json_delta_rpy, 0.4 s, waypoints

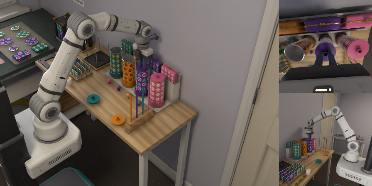R 636 -26 205, 1 0 -100, 0 -100 0, 17. Base. Camera -421 -1155 1359, 51 56 -66, 74 -67 0

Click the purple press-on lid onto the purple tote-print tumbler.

{"arm": {"position": {"x": 0.0, "y": 0.0, "z": -21.1}, "rotation": {"roll": 0.0, "pitch": 0.2, "yaw": 0.0}, "grip": 0.00}}
